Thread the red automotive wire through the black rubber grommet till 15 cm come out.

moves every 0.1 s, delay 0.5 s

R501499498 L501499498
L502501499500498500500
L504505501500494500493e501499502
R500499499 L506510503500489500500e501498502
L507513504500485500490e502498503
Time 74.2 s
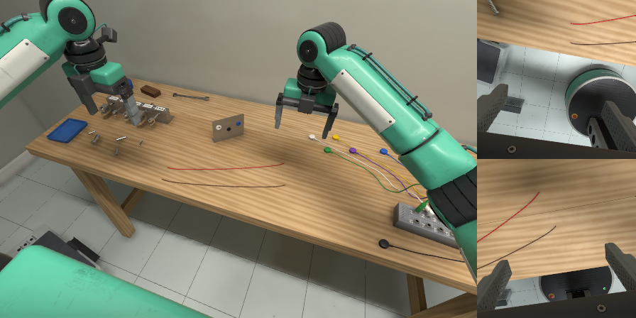C547 R540607370500600500594500466110e594585302 L428592365499600500594501466110e362575312

L509516504500483500500e502499503
L509516504501483500495e503499504
L509516504501482500500e503501504
L509517504501482500495e506506506
L510516504500483500500e507508507
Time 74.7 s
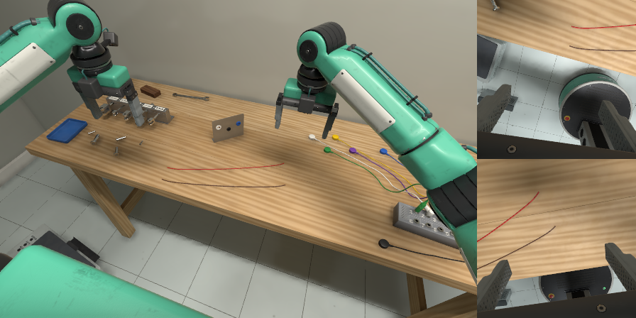C547 R540607370500600500594500466110e594585302 L429596366499600499597501477099e363575312

L510517504500483500496
L509516505501482500500
L509517504500482500495
L509516504500483500500
L509516504501483500495
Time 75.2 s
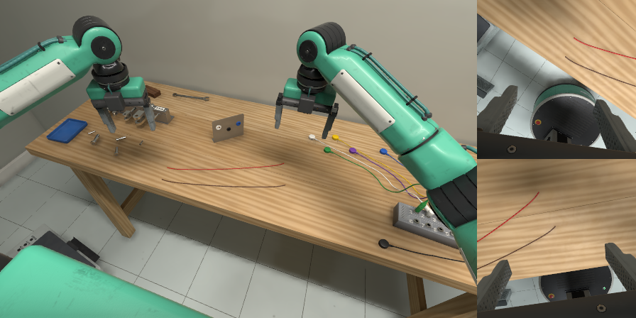C547 R540607370500600500594500466110e594585302 L434605369499600500599501511089e364575314

L510517504501482500500
L510517504500482500495
L509517505500482500500
L509517505501483500496
L509517504501483500500
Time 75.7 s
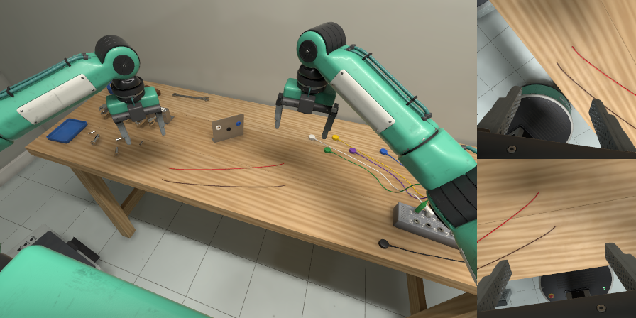C547 R540607370500600500594500466110e594585302 L439615372499600500590501543075e367580317

L509516504500483500495
L509516504500482500500
L510516504501482500495
L509516505501483500500
L509516505500483500496
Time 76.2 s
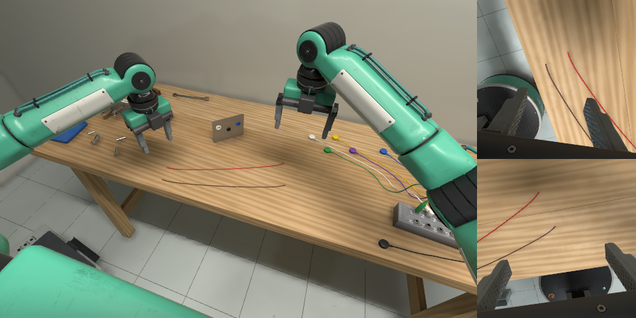C547 R540607370500600500594500466110e594585302 L444625375499600500571501571066e371585319

L509517504500482500500e510508506
L510517504501482500495e510509505
L509516504501483500500
L509516504500483500500
L508513504501486500500
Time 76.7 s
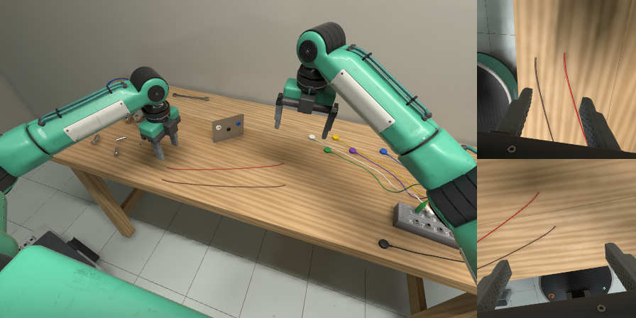C547 R540607370500600500594500466110e594585302 L449634378499600500544500590052e376591321

L506509502501490500500
L503505500500494500500
hold
hold
L501498499
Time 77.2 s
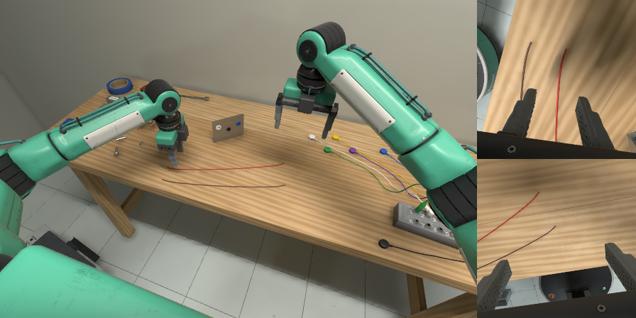C547 R540607370500600500594500466110e594585302 L453644381499600500512500599047e381597323

hold
hold
L501498498
L501497498
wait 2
L501499499
L501500499501500500494
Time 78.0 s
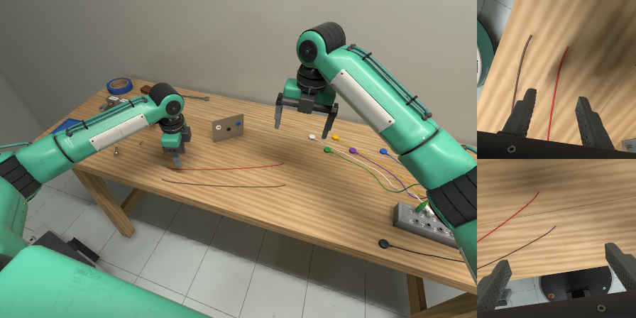C547 R540607370500600500594500466110e594585302 L455646382499600500505500600047e383599324

L500506499
L499513498500499500494
L500519499
L500522499500500500500
L500519499
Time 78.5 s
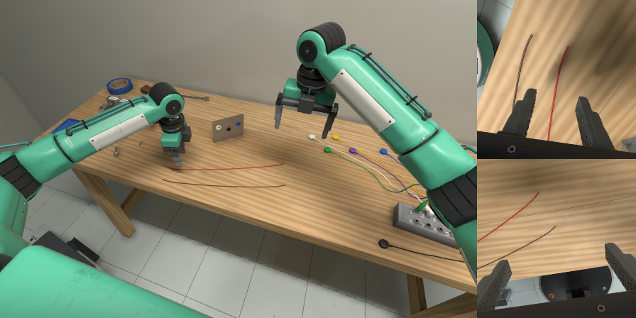C547 R540607370500600500594500466110e594585302 L455646382499600500505500600046e383599324

L500512499
L500509499
L500508499
L501505499
hold
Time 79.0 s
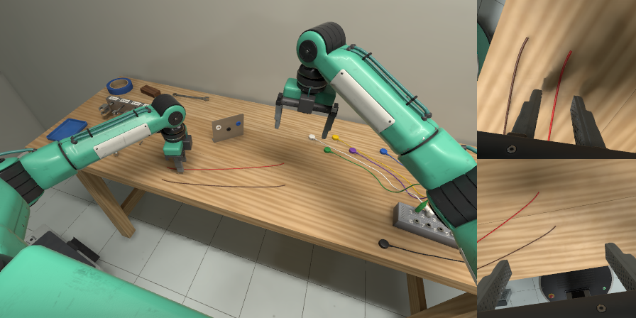C547 R540607370500600500594500466110e594585302 L454655382500600500504500600035e383601322

hold
hold
L500500498500500500465
L501498499
L505488500500503501500
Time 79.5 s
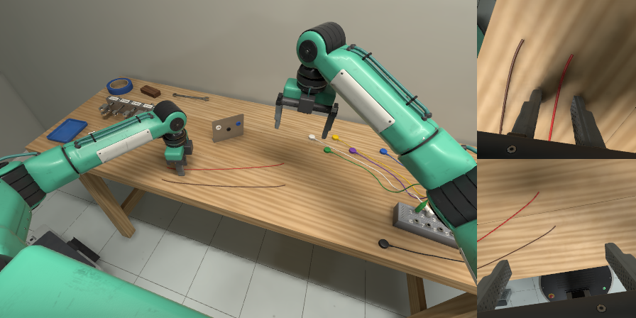C547 R540607370500600500594500466110e594585302 L454659382500600500504500600034e384603322

L510477502501506501500
L518475505501509500500
L526480508500513500500e521496518
L530487510500516500500
L530491510500518500500
L530495509500518500500
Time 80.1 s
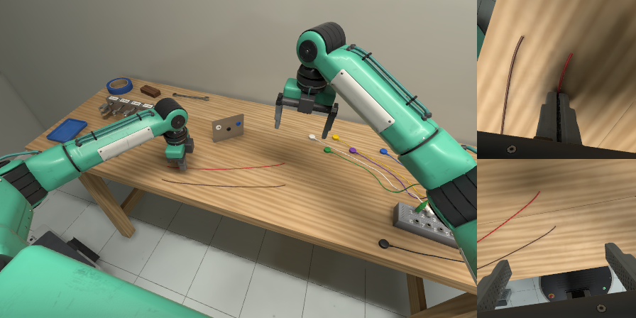C547 R540607370500600500594500466110e594585302 L456656382499600500507500600002e384603322

L532496511500518500500
L534497511500519500500
L533497511501518500500
L533497511501518500500
L533497511500518500500
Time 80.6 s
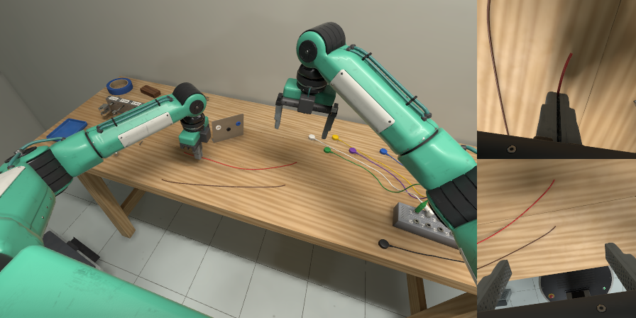C547 R540607370500600500594500466110e594585301 L469649387499600500534500594002e394602331

L530497510500518500500
L527497510500518499500
L522497509501515499500
L516498509501511500500
L508497512501506500500
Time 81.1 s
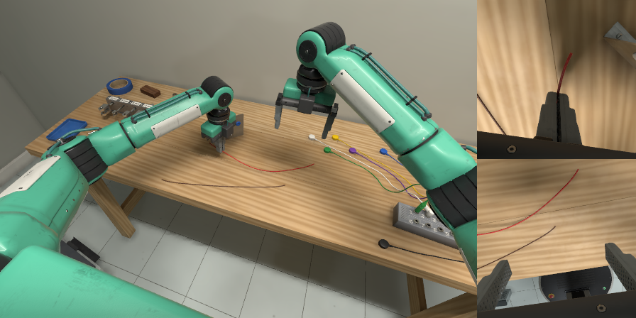C547 R540607370500600500594500466110e594585302 L487648394499600500564501576001e411601339

L502498514500503500500e512492506
L499498509
L500498502
hold
hold
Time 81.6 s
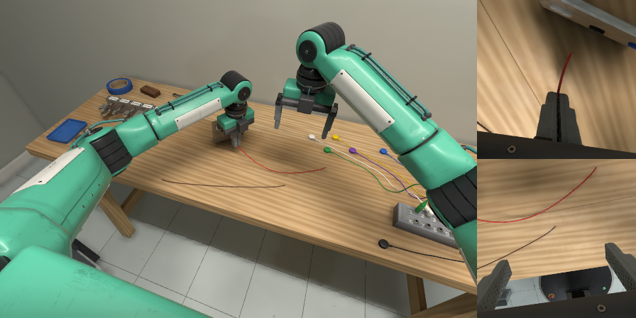C547 R539607370500600500594500466110e593585302 L499647400500600500583500556001e424599343

hold
hold
L500500499
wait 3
L499498502500501500500
L498498507
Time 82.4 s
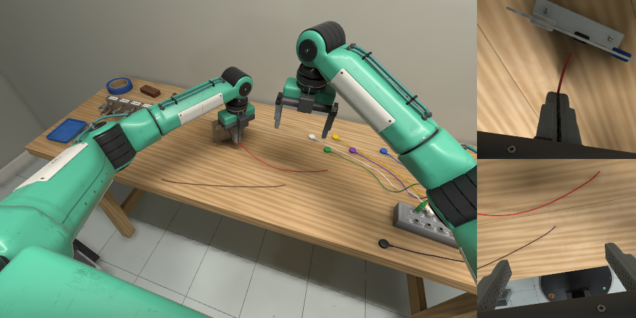C547 R539607370500600500594500466110e593585302 L499646403500600500584500555001e427596345

L498499509501502500500
L497499508501502500500
L495499508500503500500
L494499509500505500500
L494499511500507500500
L493499512500508500500
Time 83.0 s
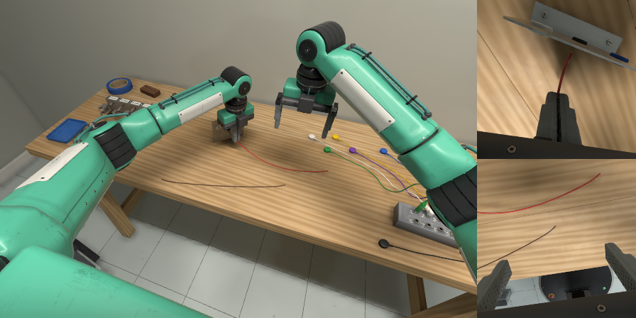C547 R539607370500600500594500466110e593585302 L499647405500600500584500554001e427596345

L493499512501507500500
L493499511501506500500
L496499506
hold
hold
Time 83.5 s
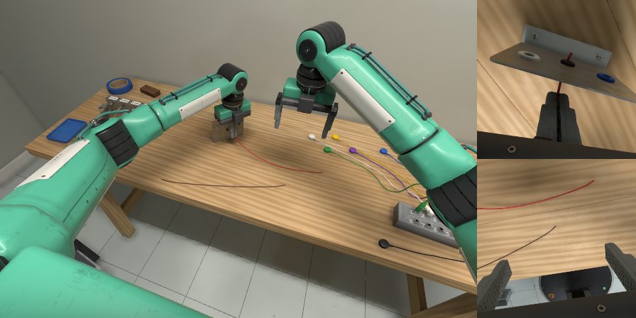C547 R539607370500600500594500466110e593585302 L496647411500600500588500547001e429594346

L500498499500500500517
hold
hold
L501499498
L501498498500500500504
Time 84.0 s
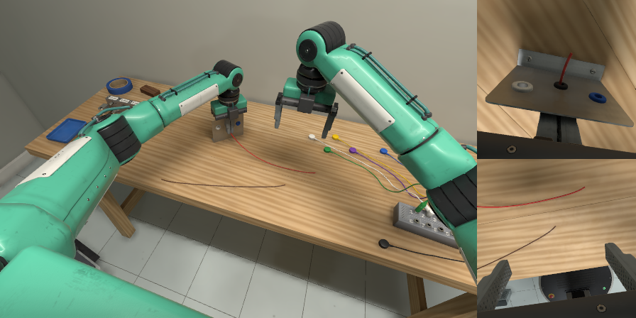C547 R539607370500600500594500466110e593585301 L493647416500600500592500540001e430593347

L501490497
L502479497500500500510
L502466496
L500460498500500500506
L494469511500501500500
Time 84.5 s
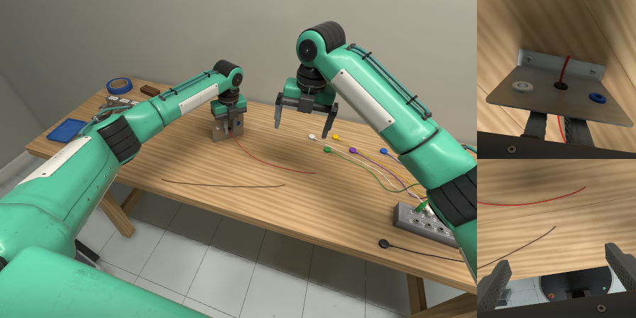C547 R539607370500600500594500466110e593585301 L493647416500600500592500540023e430593347

L489484525
L490493526500501500500
L493497518
L496499508501501501500
hold
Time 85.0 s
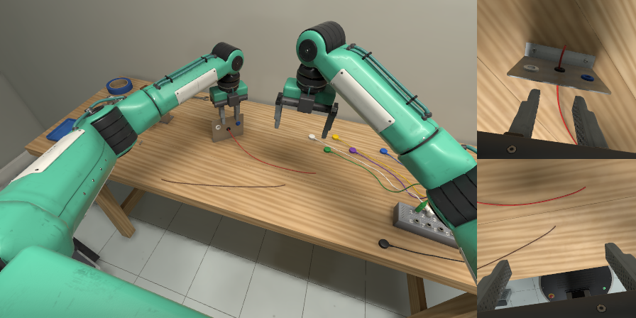C547 R539607370500600500594500466110e593585302 L493633416500600500592500539038e429588348

hold
hold
L500509499500501500496
L501520499500502500490e507504499
L501528499500502500500
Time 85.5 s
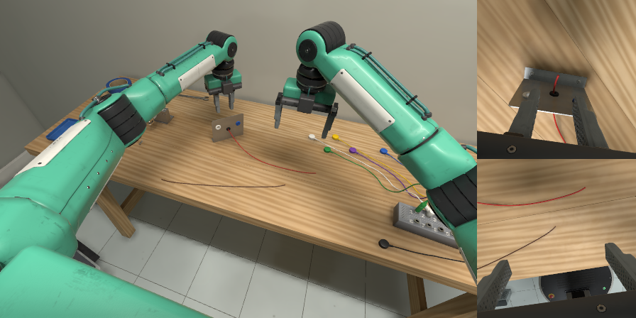C547 R539607370500600500594500466110e593585301 L489631426500600500593500538038e435583350

L500530499
L500527498500501500500
L500520499
L501510498
L500502498501500500497
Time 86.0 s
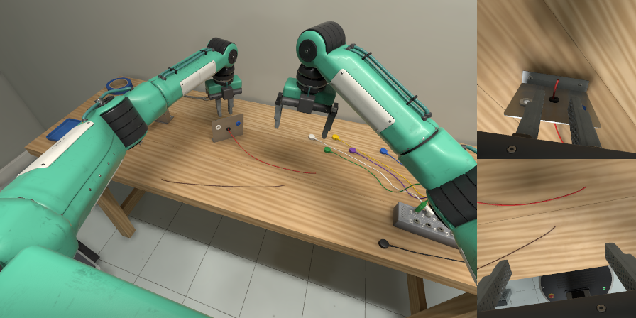C547 R539607370500600500594500466110e593585301 L489637427500600500593500536028e435584350

L500498498
L500498498500500500475
hold
hold
hold
